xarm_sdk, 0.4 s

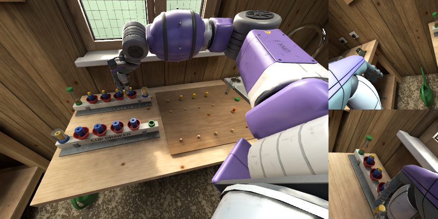R 555 -220 193, 0 0 -100, 100 10 0, 6, tips 15 33 124, 24 54 126, 7 55 125, -10 42 56. L 399 361 340, 0 0 -100, -100 0 0, 96, tips 15 12 123, 21 -106 124, 4 -106 125, -13 -107 122. Base. Head -44 44. Camera 146 -57 475, 52 -50 -69, -69 -72 0
right.set_servo_cartesian([555.1, -220.1, 192.9, -179.9, 0.1, 95.5])
right.set_gripper_position(57)
right.move_thumb(15.2, 33.1, 124.4)
right.move_index(24.2, 54.5, 125.7)
right.move_middle(6.5, 54.6, 125.3)
right.move_ring(-9.8, 42.3, 56.1)
left.set_servo_cartesian([399.4, 360.8, 340.4, 179.9, -0.1, -90.0])
left.set_gripper_position(850)
left.move_thumb(15.1, 12.0, 123.1)
left.move_index(21.1, -105.7, 124.2)
left.move_middle(4.0, -106.2, 125.3)
left.move_ring(-12.5, -106.9, 121.5)
base.move(0.0, 0.0, 0.0)
head.move(-43.8, 44.0)

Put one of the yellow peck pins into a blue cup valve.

right.set_servo_cartesian([565.5, -118.3, 180.5, -180.2, 0.0, 92.7])
right.set_gripper_position(0)
right.move_thumb(16.1, 44.5, 121.3)
right.move_index(22.6, 48.1, 123.4)
right.move_middle(6.0, 48.5, 122.5)
right.move_ring(-9.8, 41.5, 56.4)
left.set_servo_cartesian([399.4, 360.8, 340.5, 179.9, -0.1, -90.0])
